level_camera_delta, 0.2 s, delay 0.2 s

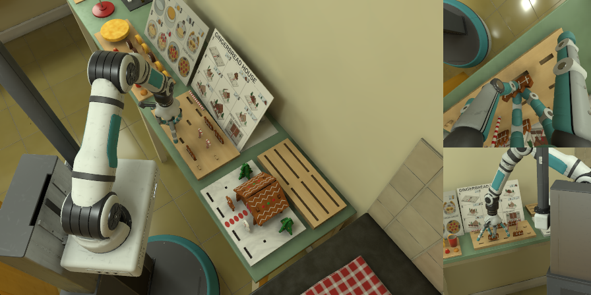R -286 1309 894, -4 100 6, 84 0 54, 5, tips 0 -10 146, 100 -33 140, 7 9 146, -6 8 147, -89 -29 145. Base. Camera 1370, -5 86 50, 100 6 0

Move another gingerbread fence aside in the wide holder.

R500501499500500498495t500511494i500500501m494493494r506492494l500500500 B500500500
